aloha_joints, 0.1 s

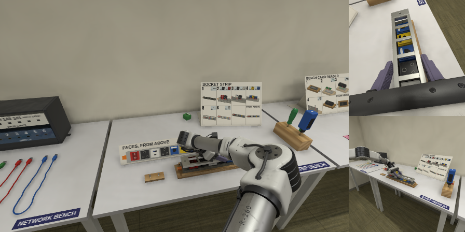R joints 59 99 -116 90 -127 94 126, 760 -361 75, 0 -82 -57, -100 0 0, 58. Torso joints 682. Base. Camera 258 -19 645, 83 -18 -53, -21 -98 0
[1.029, 1.731, -2.031, 1.565, -2.223, 1.649, 2.200, 0.53, 0.682, 0.000, 0.000, 0.000]

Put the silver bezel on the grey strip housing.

[1.025, 1.721, -2.036, 1.562, -2.229, 1.648, 2.207, 0.43, 0.682, 0.000, 0.000, 0.000]
